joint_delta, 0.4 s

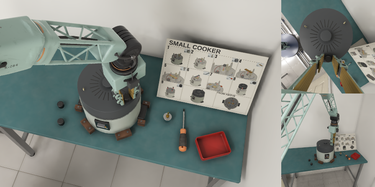R joints 38 40 94 0 46 -85, 677 -501 1014, 0 0 -100, 73 -68 0, 39. Torso joints 146. Base. Camera 168 -679 2141, 43 10 -90, 24 -97 0

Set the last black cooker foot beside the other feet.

R500500500500499882500 B500500500
